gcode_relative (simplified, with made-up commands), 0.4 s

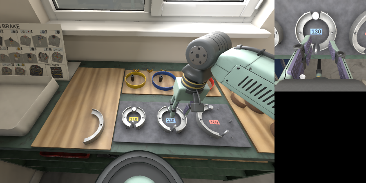R 486 -146 107, 0 -1 -100, 0 -100 1, 40. Base. Camera 235 3 490, 67 3 -74, 4 -100 0

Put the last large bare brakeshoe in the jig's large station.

G91 G1 X-10.0 Y110.5 Z-0.6 A-0.2 B0.0 C1.0 S39.7
